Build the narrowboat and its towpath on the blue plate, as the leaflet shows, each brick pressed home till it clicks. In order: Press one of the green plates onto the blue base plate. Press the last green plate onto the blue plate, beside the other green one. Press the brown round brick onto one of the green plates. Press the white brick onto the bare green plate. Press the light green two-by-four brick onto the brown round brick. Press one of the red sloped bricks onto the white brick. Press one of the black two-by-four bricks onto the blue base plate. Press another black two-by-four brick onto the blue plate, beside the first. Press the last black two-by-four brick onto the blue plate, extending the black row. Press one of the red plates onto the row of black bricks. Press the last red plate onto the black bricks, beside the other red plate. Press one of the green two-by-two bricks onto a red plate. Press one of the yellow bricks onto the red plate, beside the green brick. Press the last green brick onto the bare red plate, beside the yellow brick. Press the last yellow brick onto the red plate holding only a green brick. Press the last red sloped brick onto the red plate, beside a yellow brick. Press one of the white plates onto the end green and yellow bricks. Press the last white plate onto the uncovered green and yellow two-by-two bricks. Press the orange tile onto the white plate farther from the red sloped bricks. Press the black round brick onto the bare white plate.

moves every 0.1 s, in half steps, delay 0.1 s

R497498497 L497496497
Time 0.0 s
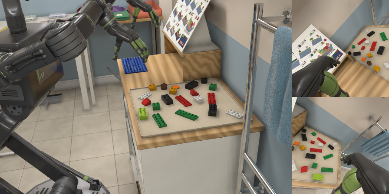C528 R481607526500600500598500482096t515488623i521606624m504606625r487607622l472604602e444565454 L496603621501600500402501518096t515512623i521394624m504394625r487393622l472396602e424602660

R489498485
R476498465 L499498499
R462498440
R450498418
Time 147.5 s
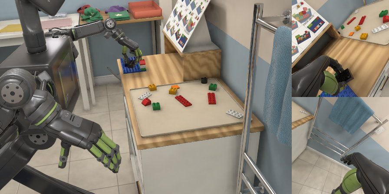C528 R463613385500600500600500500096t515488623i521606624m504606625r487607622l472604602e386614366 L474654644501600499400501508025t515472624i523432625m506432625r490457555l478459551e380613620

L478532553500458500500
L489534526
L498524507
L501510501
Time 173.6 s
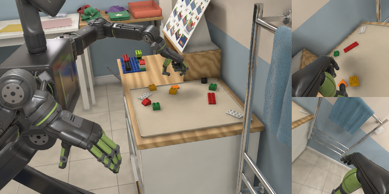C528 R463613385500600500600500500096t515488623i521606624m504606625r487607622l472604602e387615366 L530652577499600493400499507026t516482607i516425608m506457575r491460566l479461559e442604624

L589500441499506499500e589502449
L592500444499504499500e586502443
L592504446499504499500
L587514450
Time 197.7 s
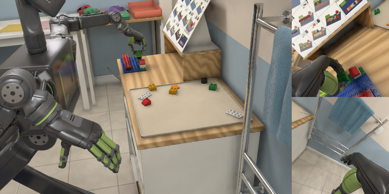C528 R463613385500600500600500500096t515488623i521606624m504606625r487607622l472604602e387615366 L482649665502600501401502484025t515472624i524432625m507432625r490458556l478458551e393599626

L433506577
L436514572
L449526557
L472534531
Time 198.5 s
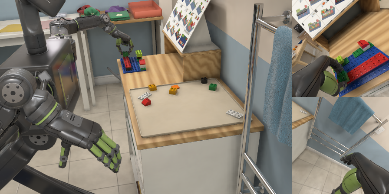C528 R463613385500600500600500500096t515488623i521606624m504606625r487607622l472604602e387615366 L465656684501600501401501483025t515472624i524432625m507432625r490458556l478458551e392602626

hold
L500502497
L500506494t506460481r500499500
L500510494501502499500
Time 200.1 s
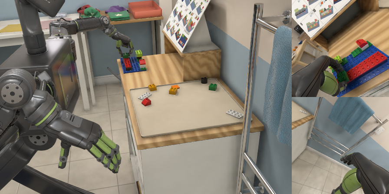C528 R463613384500600500600500500096t515488623i521606624m504606625r487607622l472604602e387615366 L465659683502600501401502484025t516472624i524432625m507432625r490457556l478458551e392603626

L500524500
L500524500
hold
L500518500
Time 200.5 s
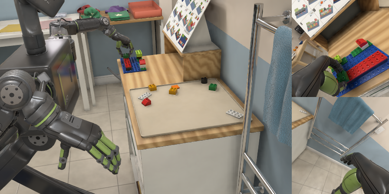C528 R463613384500600500600500500096t515488623i521606624m504606625r487607622l472604602e387615366 L465660683503600502401503484025t515472624i524432625m507432625r490457556l478458551e393603626

L500508500
L500502500
hold
hold
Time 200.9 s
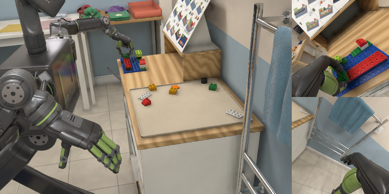C528 R463613385500600500600500500096t515488623i521606624m504606625r487607622l472604602e387615366 L465659684502600501401502484025t516472624i524432625m507432625r490457556l478458551e392603626

hold
L500502500t502478493i499511497m499510496
Lt500501500i500501500m500501500
L501500499t500502500i500498500m500498500
L501494499t500504500i500496500m500496500
L501474499t500511500i500490500m500490500r500501502l500501501
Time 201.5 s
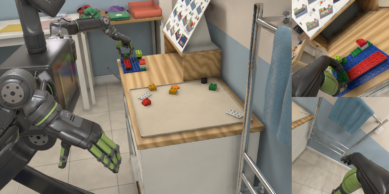C528 R463613385500600500600500500096t515488623i521606624m504606625r487607622l472604602e387615366 L465659684502600501401502484029t516475624i524431625m507431625r490457556l478458551e392603626

L506454489i500490500r500500504l501503503e489498497
L523452460500502500500t500506500i500496500m499496500r500501503l500501504
L539460430500506500500r500502506l500501503
L550476412500510500500t500499500r500502505l501501505
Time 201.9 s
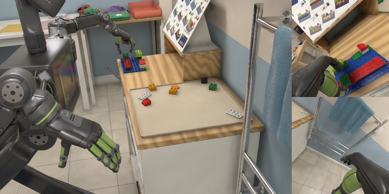C528 R463613385500600499600500500096t515488623i521606624m504606625r487607622l472604602e387615366 L467652680502600501401502485048t515485624i524421625m507421625r490458559l478460553e390602625

L553490406499512501500m500501500r500501505
L554498405499512501500r500500502l501500504
L556498404500512500500r500500502l500500502
L554498405500514500500r500500501
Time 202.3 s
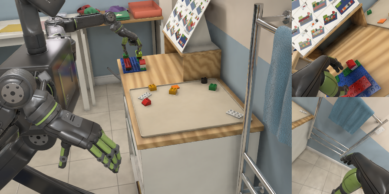C528 R463613385500600500600500500096t515488623i521606624m504606625r487607622l472604602e387615366 L477649661501600501400501492046t515484624i524422625m506423625r490460565l479461559e388600624

L553500403499516501500
L554500405497516500500
L554498405497516500500
L554498405500516500500
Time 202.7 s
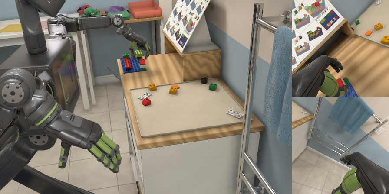C528 R463613385500600500600500500096t515488623i521606624m504606625r487607622l472604602e387615366 L489649640501600501400501503046t515484624i524422625m506423625r490460566l479461560e392598625

L554500405500518500500
L554500405499518501500
L554498405499516501500
L553500403500516500500
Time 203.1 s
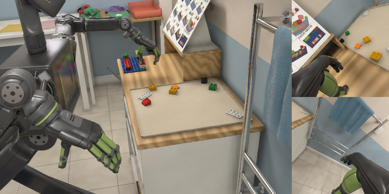C528 R463613385500600500600500500096t515488623i521606624m504606625r487607622l472604602e387615366 L500649620501600501401501516046t515484624i524422625m506423625r490460566l479461560e401599628

L554498405500516500500
L554498405500514500500
L553500406500514500500
L553502406500514500500
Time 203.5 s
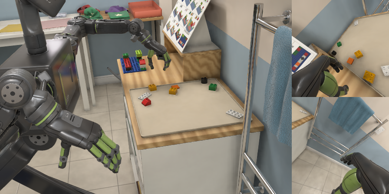C528 R463613385500600500600500500096t515488623i521606624m504606625r487607622l472604602e387615366 L511649600500600500404500527046t515484624i524422625m506423625r490460566l479461560e416603629

L551508408499512501500
L548526416500508500500e576514485
L540544431500508500500
L523548460
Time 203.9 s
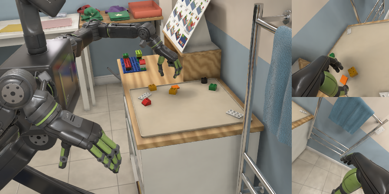C528 R463613384500600500600500500096t515488623i521606624m504606625r487607622l472604602e387615366 L522652580500600500406500535046t515484624i524422625m506423625r490460566l479461560e434607626

L508544485
L500526497
hold
hold
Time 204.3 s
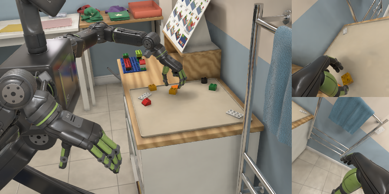C528 R463613384500600500600500500096t515488623i521606624m504606625r487607622l472604602e387615366 L525660575500600500407500537046t515484624i524422625m506423625r490460566l479461560e439609625

L501498501
L501502501t500495500i500505500m500505500
L500516500
L499530499500502500500i500505500m500505500
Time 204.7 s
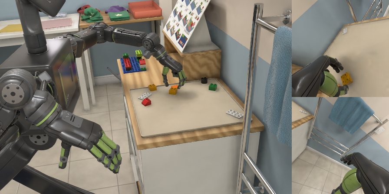C528 R463613384500600500600500500096t515488623i521606624m504606625r487607622l472604602e387615366 L525661575500600500407500537041t515481624i524425625m506425625r490460566l479461560e439609625

L499528499t499496500i500505500m500505500
L500516500i500505500m500505500
L500506500t500496500i500505500m500505500
Lt500496500i500505500m500505500
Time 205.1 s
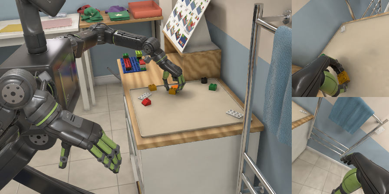C528 R463613384500600500600500500096t515488623i521606624m504606625r487607622l472604602e387615366 L525666574500600500408500538031t515477624i524431625m506432625r490460566l479461560e439611624

Lt500499500i499500500m500501500
Lt501484496i499507498m500507497r500500498l500500499
Lt503468488i498515495m499514493r500500497l501500497
Lt505459482i497521493m499520491r500500497
Lr500500497l501499497
Lt505460482i497522492m499521491r500500497
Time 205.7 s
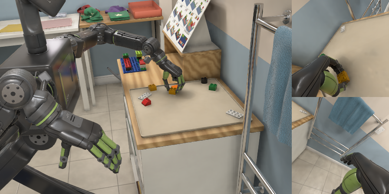C528 R463613384500600500600500500096t515488623i521606624m504606625r487607622l472604602e387615366 L525666574500600500408500538025t515474624i524433625m506433625r490460563l479461557e439611624

L501496501r500500497l500500498
L501478501r500500497l500500498
L500454503
L494430514500498500500r500499497l500499498
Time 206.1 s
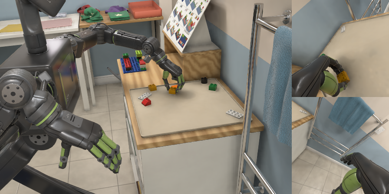C528 R463613385500600500600500500096t515488623i521606624m504606625r487607622l472604602e387615366 L525663574500600500407500538025t515474624i523433625m505434625r490460559l479460554e438610625

L483422529500494500500
L471438554500492500500
L458464576500490500500t504460482r499499499l500499499
L450486588500488500500
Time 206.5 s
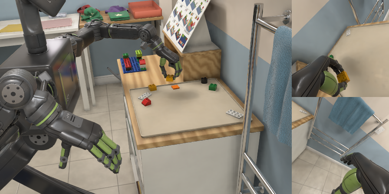C528 R463613384500600500600500500096t515488623i521606624m504606625r487607622l472604602e387615366 L521650581501600500406500535025t515474624i523433625m505434625r490459557l479460552e432606627

L448496591499488501500
L449500590499486501500r500499499l500499499
L450500591500486500500e426488502
L450500591501486501500e429492497
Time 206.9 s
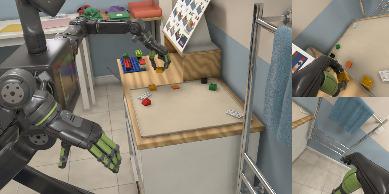C528 R463613385500600500600500500096t515488623i521606624m504606625r487607622l472604602e387615366 L510648600500600500403501526025t515474624i523433625m505434625r490458556l478458551e414602629

L449498590500484500500e432494494
L449500590500484500500
L450500591501484501500
L450500588501484501500
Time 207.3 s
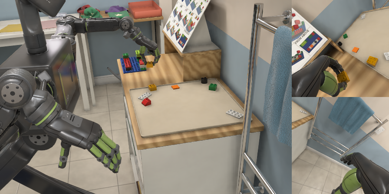C528 R463613385500600500600500500096t515488623i521606624m504606625r487607622l472604602e387615366 L499648619501600500401501515025t515474624i523433625m505434625r490458556l478458551e400600627

L450500588500484500500
L450500588500484500500
L450500591501484501500
L450500591501486501500
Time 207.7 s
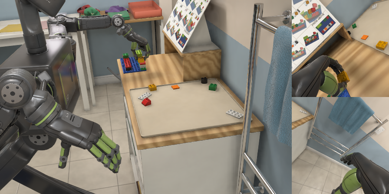C528 R463613385500600500600500500096t515488623i521606624m504606625r487607622l472604602e387615366 L487648639501600500400501503025t515474624i523433625m505434625r490458556l478458551e390598625

L449500590501486501500
L450500588500488500500
L450502588500490500500
L454510583501490501500t503460482r500499500e503518503
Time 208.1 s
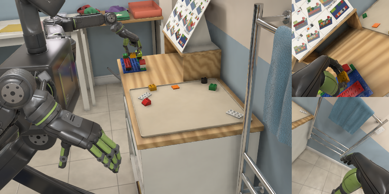C528 R463613385500600500600500500096t515488623i521606624m504606625r487607622l472604602e387615366 L476649658500600500400500493025t515474624i523433625m505434625r490458556l478458551e386599623

L460522572501492501500e506518503
L475532547
L488534522
L498520507
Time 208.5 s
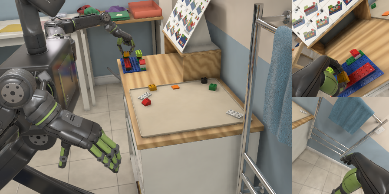C528 R463613385500600500600500500096t515488623i521606624m504606625r487607622l472604602e387615366 L467654674500600500401500487025t513474624i523434625m505434625r490457556l478458551e387602624

hold
L501498499
hold
hold
hold
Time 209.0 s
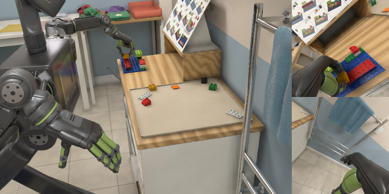C528 R463613385500600500600500500096t515488623i521606624m504606625r487607622l472604602e387615366 L467656675500600500401500487025t513474624i523434625m505434625r490457556l478458551e388602624

L503498497
L503498494
hold
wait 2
L500504503500496500500
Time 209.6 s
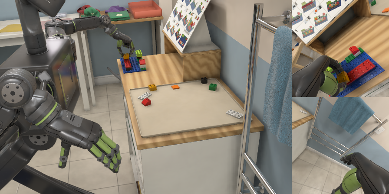C528 R463613385500600500600500500096t515488623i521606624m504606625r487607622l472604602e387615366 L467656674500600500401500487025t513474624i523434625m505434625r490457556l478458551e387602624

L498510504499492499500
L500510506
L504508504
L507506502
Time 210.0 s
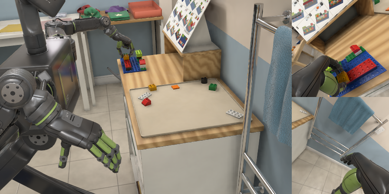C528 R463613385500600500600500500096t515488623i521606624m504606625r487607622l472604602e387615366 L467658675501600500401501484025t513474624i523434625m505434625r490457556l478458551e387602624

hold
L501502499
L496504498
hold
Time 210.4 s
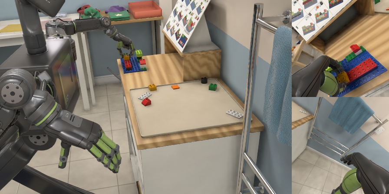C528 R463613385500600500600500500096t515488623i521606624m504606625r487607622l472604602e387615366 L467658675501600500401501484025t513474624i523434625m505433625r490457556l478458551e388603624

L499504501501500501500
L503504503
L504506502
L503510500
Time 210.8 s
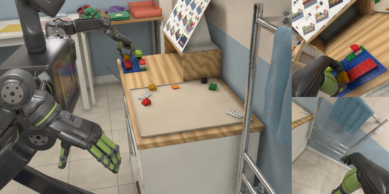C528 R463613384500600500600500500096t515488623i521606624m504606625r487607622l472604602e387615366 L467658675501600500401501484025t513474624i523434625m505434625r490457556l478458551e388603624

L500516500
L500522500t506460482
L500522500
L500522500
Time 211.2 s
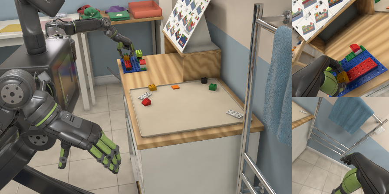C528 R463613384500600500600500500096t515488623i521606624m504606625r487607622l472604602e387615366 L467659675502600501401502484025t513474624i523434625m505434625r490457556l478458551e388603624

Lt507460482
L500512500
L500502500
L500502500
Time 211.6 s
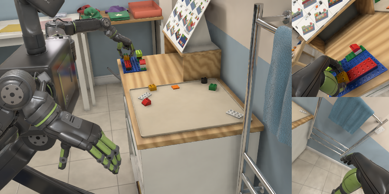C528 R463613384500600500600500500096t515488623i521606624m504606625r487607622l472604602e387615366 L467659675501600501401501484025t513474624i523434625m505434625r490457556l478458551e388603624

L500502500
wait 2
Lt505468488i499516495m500516494
L500500500t501489497i500505498m500506498
L500498500t500501500i500499500m500499500
L501494499t500503500i499497500m500497500
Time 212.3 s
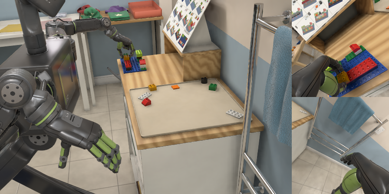C528 R463613385500600500600500500096t515488623i521606624m504606625r487607622l472604602e387615366 L467659676501600500401501484026t513474624i523434625m506433625r490457556l478458551e388603624

L503474497t500504500i499495500m500495500
L508454490t501510500i500488500m500489500r500502503l501502502
L520450463500496500500t501508500i501492500m500492500r500503504l500501503
L537460431500492500500t501504500r500500505l501502505
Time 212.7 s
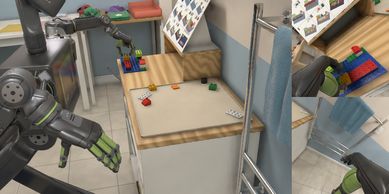C528 R463613385500600499600500500096t515488623i521606624m504606625r487607622l472604602e387615366 L467654675501600500401501484039t513480624i523426625m506426625r490458557l478458551e387602624

L548476413500490500500t501500500m501500500r500501503l500501503
L553490406500488500500r500500502l501502503
L551496405499484501500r500500502l501501503
L551498405499484501500r500500502e510484502
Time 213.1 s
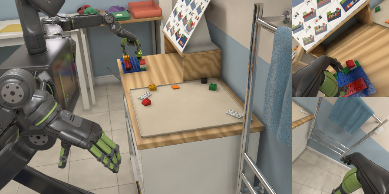C528 R463613385500600500600500500096t515488623i521606624m504606625r487607622l472604602e387615366 L476649658501600501403501477047t514484624i524422625m506422625r490459562l478461556e384596623

L553500406499482499500r500500502l500500502e520496507
L553500406499480499500r500500502
L553498406500480500500r500500502
L551500405499480501500
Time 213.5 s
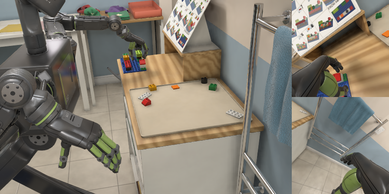C528 R463613385500600500600500500096t515488623i521606624m504606625r487607622l472604602e387615366 L487649638501600501407501464047t515484624i524422625m507423625r490459564l479461559e388594624

L553500406499478501500r500501501
L553500406499476501500
L554500408500478500500
L554500408500478500500
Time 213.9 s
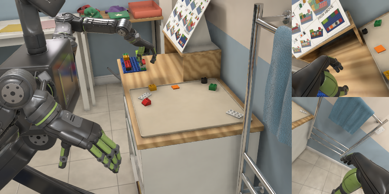C528 R463613385500600500600500500096t515488623i521606624m504606625r487607622l472604602e387615366 L498649618500600500414500450047t515484624i524422625m507423625r490460566l479461559e403597628

L559500411501476501500
L568500417501476501500
L576500423500478500500
L581498429500478500500e634528457
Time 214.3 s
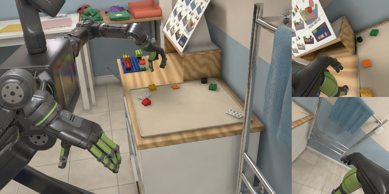C528 R463613385500600500600500500096t515488623i521606624m504606625r487607622l472604602e387615366 L510649599500600501424501435047t515484624i524422625m507423625r490460566l479461559e428607627

L587498438501480501500e626522448
L592498446501480501500e615518439
L597500455500480500500e604514433
L601500465500480497500
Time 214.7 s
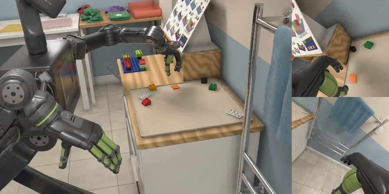C528 R463613384500600500600500500096t515488623i521606624m504606625r487607622l472604602e387615366 L529649585499600500435500424047t515484624i524422625m507423625r490460566l479461559e455612617

L602502475501482499500
L604500484501484499500
L605500488501486499500
L604506492500486497500
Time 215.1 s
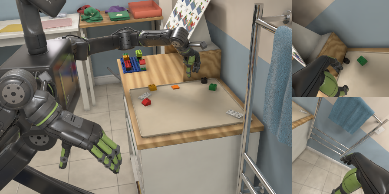C528 R463613384499600500600501500096t515488623i521606624m504606625r487607622l472604602e387615366 L551649579499600500446499416047t515484624i524422625m507423625r490460566l479461559e474613601

L591524496500488497500
L574544498502490496500
L544550501e524508449
L517544504
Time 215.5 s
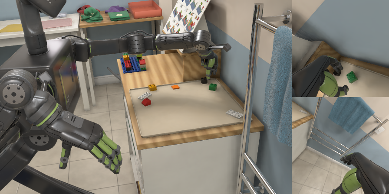C528 R464613384499600500600501500096t515488623i521606624m504606625r487607622l472604602e387615366 L570654577499600500454499411047t515484624i524422625m507423625r490460566l479461559e486613581

L504524507
L500510506
hold
hold
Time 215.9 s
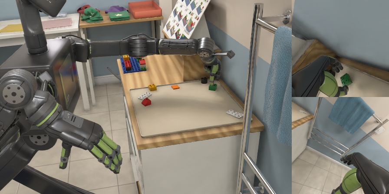C528 R464613384499600500600501500096t515488623i521606624m504606625r487607622l472604602e387615366 L573660577500600500455500411047t515484624i524422625m507423625r490460566l479461559e487614578

hold
hold
L497498503
L496498504
hold
